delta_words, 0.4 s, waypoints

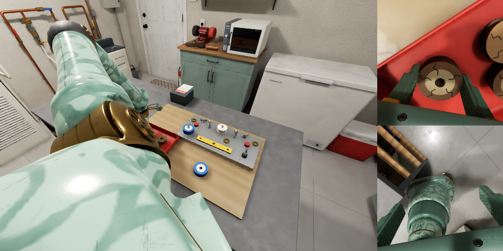R 368 411 -93, 0 100 0, 44 0 -90, 110. L -212 548 540, 1 100 0, 26 0 -97, 57. Base. Head 64 42. Camera 575, 0 67 74, 100 0 0

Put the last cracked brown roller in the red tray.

R away 1 tipaway 0 L down 2 near 1 open 12 B500500500
